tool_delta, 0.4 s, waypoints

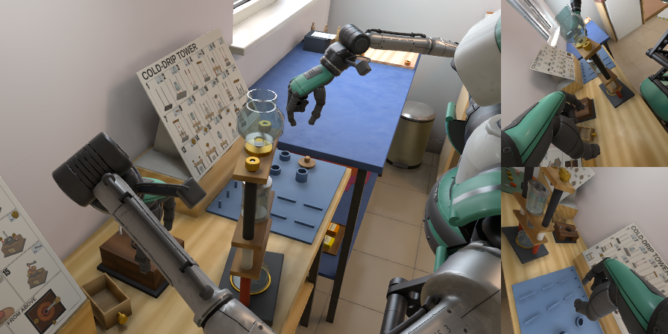R 150 508 983, -1 100 3, -97 0 -23, 18, tips 15 23 124, 15 70 125, 6 43 74, -10 40 66, -21 39 60. L -117 466 494, 0 100 0, -20 0 -98, 50, tips 15 -2 124, 15 -91 125, 6 -43 75, -10 -40 66, -22 -39 59. Base. Camera 1565, 2 55 83, 100 -4 0

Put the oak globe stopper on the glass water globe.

R404446602499501497501t500500500i500500500m500500500r500500500l500500500 L500500500500500500499t500500500i500499500m500500499r500500500l500500500 B500500500
